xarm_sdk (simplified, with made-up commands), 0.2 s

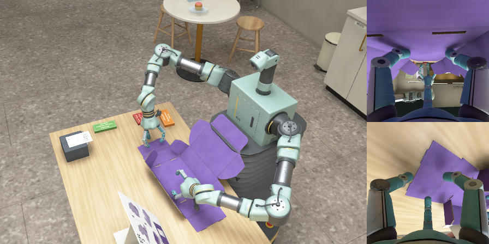R 464 -252 835, -1 23 -97, -1 97 23, 70, tips 0 -43 146, 37 22 146, -37 22 145. L 480 55 835, -3 -79 -61, 88 26 -39, 80, tips 0 48 147, 42 -24 146, -42 -24 146. Base. Camera 1046 906 2127, -41 -62 -67, -85 52 4
right.set_servo_cartesian([464.2, -251.6, 835.2, 167.0, -0.3, -179.6])
right.set_gripper_position(417)
right.move_thumb(0.0, -42.6, 145.7)
right.move_index(37.3, 21.5, 145.7)
right.move_middle(-37.0, 21.6, 145.3)
left.set_servo_cartesian([480.5, 55.3, 834.9, -147.6, 43.6, 130.2])
left.set_gripper_position(480)
left.move_thumb(0.0, 48.0, 146.7)
left.move_index(41.8, -24.0, 146.4)
left.move_middle(-41.7, -23.8, 146.2)
base.move(0.0, 0.0, 0.0)

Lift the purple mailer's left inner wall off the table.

right.set_servo_cartesian([465.5, -248.5, 822.8, 167.5, -0.4, -179.3])
right.set_gripper_position(416)
right.move_thumb(0.0, -42.3, 145.8)
right.move_index(37.2, 21.5, 145.8)
right.move_middle(-36.9, 21.1, 145.4)
left.set_servo_cartesian([479.0, 55.4, 824.9, -147.8, 43.3, 129.8])
left.set_gripper_position(552)
left.move_thumb(0.0, 53.1, 146.7)
left.move_index(57.8, -18.9, 146.4)
left.move_middle(-42.1, -23.9, 146.2)
base.move(0.0, -0.1, 0.0)
